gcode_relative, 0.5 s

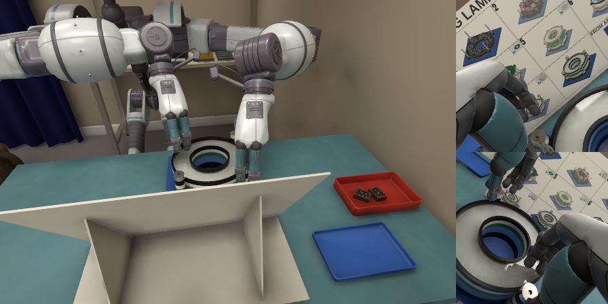R 610 238 100, 0 0 -100, 99 16 0, 46, tips 13 20 154, 34 86 155, 9 87 154. L 754 401 101, 1 0 -100, -99 11 -1, 47, tips 29 -19 154, 34 -86 154, 9 -87 154. Base. Camera 1206 333 482, -81 5 -59, 7 100 -2

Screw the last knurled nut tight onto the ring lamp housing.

T1 G91 G1 X23.5 Y-1.3 Z-0.1 A0.0 B0.0 C0.0 S35.5
T1 M100 (thumb) 4.3 8.4 -1.3
T2 G91 G1 X22.6 Y-7.2 Z-0.6 A0.0 B0.0 C0.0 S39.9
T2 M100 (thumb) -4.9 -6.8 -1.0
M100 (base) 0.1 0.7 0.1
